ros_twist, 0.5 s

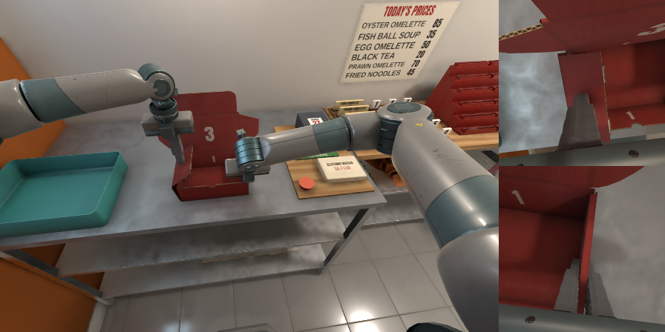R 635 -61 847, 47 0 -88, 0 -100 0, 9. L 653 149 945, 0 1 -100, 0 -100 -1, 0. Base. Head -7 46. Camera 137 -10 1429, 69 -9 -72, -13 -99 0

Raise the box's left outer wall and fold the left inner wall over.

right_twist: {linear: {x: 0.000, y: -0.001, z: 0.000}, angular: {x: 0.00, y: 0.00, z: 0.00}}
right_gripper: {position: 0.007}
left_twist: {linear: {x: 0.001, y: -0.007, z: -0.001}, angular: {x: 0.00, y: 0.00, z: 0.00}}
left_gripper: {position: 0.000}
cmd_vel: {linear: {x: 0.000, y: 0.000}, angular: {z: 0.000}}
head: {pan: 0.00, tilt: 0.00}
